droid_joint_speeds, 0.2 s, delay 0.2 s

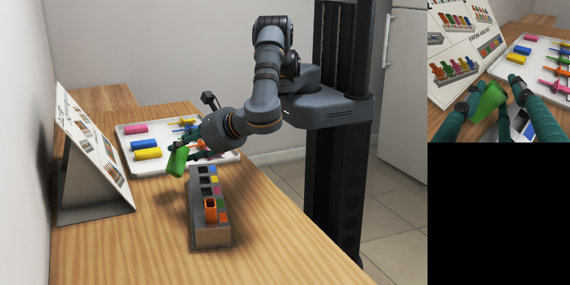R joints -41 -18 55 79 -85 107 -115, 538 263 129, 45 -76 -47, -48 -65 59, 50. Torso joints 695. Base. Camera 771 1317 568, -27 -89 -37, -95 30 -4

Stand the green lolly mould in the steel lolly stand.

[-0.23, -0.01, 0.18, -0.01, -0.44, 0.17, -0.39, 0.91, 0.000, 0.000, 0.000, 0.00]
